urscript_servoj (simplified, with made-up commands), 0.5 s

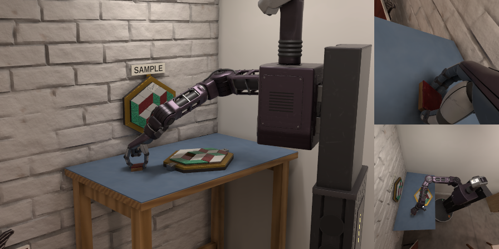R joints 87 26 -111 89 52 -45 63, 578 -26 18, 0 0 -100, 93 36 0, 34, tips 13 15 105, 20 62 105, 5 62 105, -9 33 56, -18 33 50. Torso joints 648. Base. Camera -275 1256 494, 45 -87 -21, -89 -46 0
servoj([1.5215, 0.4579, -1.9294, 1.5519, 0.9137, -0.7889, 1.0966])
rq_move(148)
set_thumb([0.013, 0.015, 0.105])
set_index([0.020, 0.062, 0.105])
set_middle([0.005, 0.062, 0.105])
set_ring([-0.009, 0.033, 0.056])
set_little([-0.018, 0.033, 0.050])
set_torso([0.648])
set_base([0.000, 0.000, 0.0000])

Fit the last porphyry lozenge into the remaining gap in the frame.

servoj([1.6215, 0.5256, -1.9544, 1.6211, 1.0597, -0.7209, 0.9098])
rq_move(199)
set_thumb([0.013, 0.023, 0.104])
set_index([0.020, 0.059, 0.105])
set_middle([0.005, 0.059, 0.105])
set_ring([-0.009, 0.033, 0.053])
set_little([-0.018, 0.033, 0.048])
set_torso([0.646])
